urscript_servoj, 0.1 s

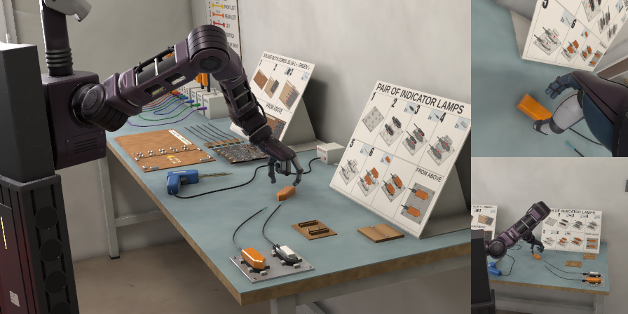R joints -35 127 1 118 62 -61 130, 414 -414 43, -1 0 -100, 36 -93 0, 48, tips 12 9 104, 20 70 105, 6 70 105, -8 34 55, -18 33 50. Torso joints 562. Base. Camera -879 -1715 615, 63 73 -26, 74 -67 -7
servoj([-0.6193, 2.2184, 0.0196, 2.0624, 1.0825, -1.0590, 2.2723])
rq_move(103)
set_thumb([0.012, 0.009, 0.104])
set_index([0.020, 0.070, 0.105])
set_middle([0.006, 0.070, 0.105])
set_ring([-0.008, 0.034, 0.055])
set_little([-0.018, 0.033, 0.050])
set_torso([0.562])
set_base([0.000, 0.000, 0.0000])

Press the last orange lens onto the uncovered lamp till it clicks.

servoj([-0.6430, 2.2124, 0.0242, 2.0609, 1.0592, -1.0597, 2.2903])
rq_move(132)
set_thumb([0.012, 0.014, 0.104])
set_index([0.020, 0.065, 0.105])
set_middle([0.005, 0.065, 0.105])
set_ring([-0.009, 0.034, 0.055])
set_base([0.000, 0.000, -0.0002])
